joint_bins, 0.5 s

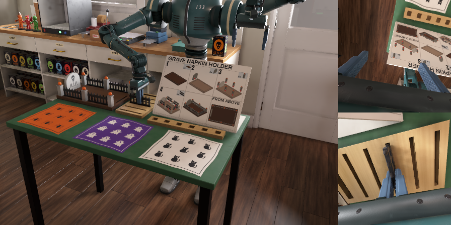R joints 66 35 -95 100 68 -76 -21, 412 -128 40, -1 0 -100, 100 0 -1, 6. L joints -15 116 26 110 117 -90 30, 374 371 373, 0 0 -100, 0 -100 0, 110. Torso joints 460. Base. Camera 1633 599 634, -82 -38 -42, -43 90 2

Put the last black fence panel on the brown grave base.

137 132 135 139 137 116 131 10 128 128 128 128 128 128 128 255 128 128 128 128
